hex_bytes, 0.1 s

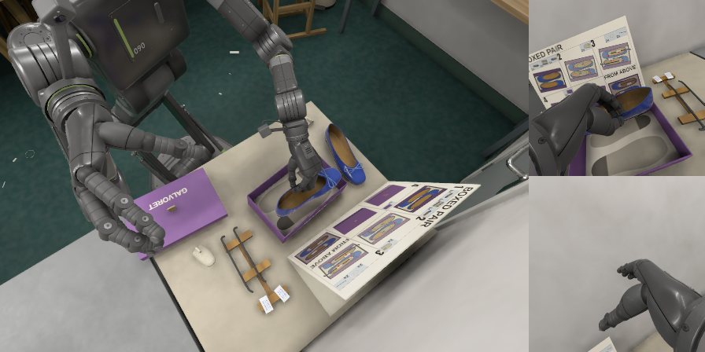R -92 294 120, 91 29 -28, -19 -29 -94, 96, tips 15 -12 123, 21 106 124, 4 106 125, -13 107 122, -28 104 102. L 96 753 316, -18 93 -32, -66 12 74, 0, tips 15 -40 123, 24 -54 125, 5 -55 125, -10 -43 56, -22 -42 51. Base. Camera 902, 1 91 42, 100 -1 0

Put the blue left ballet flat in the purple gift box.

8008008008008008000008008008008008008008008008008008008008008008007D880085280D7DF7AEFFF800800800800800800800800800800800800800800800800800800
